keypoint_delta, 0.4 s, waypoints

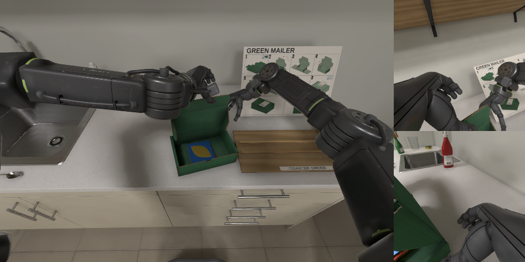R 122 435 476, -32 79 -53, -68 19 71, 62, tips 13 2 104, 18 77 105, 3 76 106, -11 78 102, -22 75 92. L 41 260 389, 53 76 36, 4 40 -91, 55, tips 13 -5 104, 18 -73 105, 3 -73 105, -11 -74 102, -23 -75 92. Base. Head 0 48. Camera 1448, 0 74 67, 100 0 0

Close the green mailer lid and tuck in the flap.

R469520492522501501515506492i500501500m500500500r500500500l499503499 L489514486515492498517483504t500500500i500500500r500500500l500500500 B500500500
